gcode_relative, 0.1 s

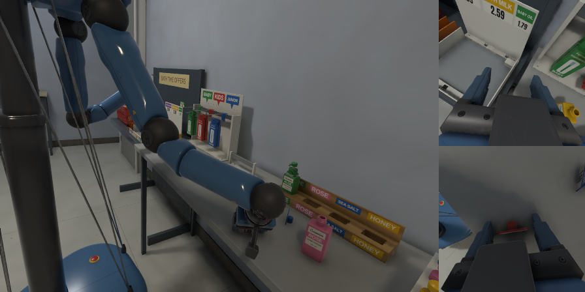R 324 -615 19, 44 47 -77, 73 -69 0, 71. L 539 339 200, 79 21 -57, 26 -97 0, 74. Base. Camera -146 -933 421, 68 68 -28, 73 -68 10

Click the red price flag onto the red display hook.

T1 G91 G1 X0.1 Y0.0 Z-0.3
